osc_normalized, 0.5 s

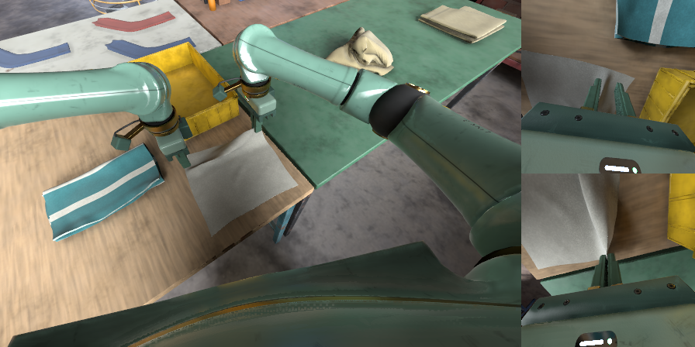R 548 -82 862, -2 0 -100, 94 34 -2, 3. L 480 124 860, -1 0 -100, 96 28 -1, 25. Base. Camera 159 -13 1288, 48 -10 -87, -20 -98 0

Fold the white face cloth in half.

[0.000, 0.000, 0.000, 0.000, 0.000, 0.000, 0.91, 0.119, -0.016, -0.118, -0.003, -0.018, -0.176, 0.36, 0.000, 0.000, 0.000]
